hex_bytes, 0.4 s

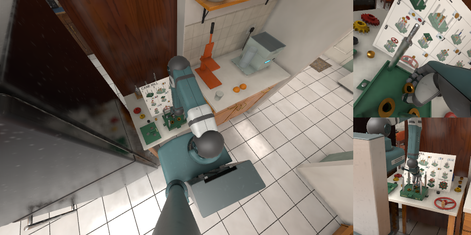R -31 947 483, -1 99 -16, -25 15 96, 28, tips 15 23 125, 25 65 126, 6 66 126. Base. Camera 1006, 0 90 44, 100 0 0

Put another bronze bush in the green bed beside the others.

8008008008008008009BF8017EE7F67F4853803801849804800800800
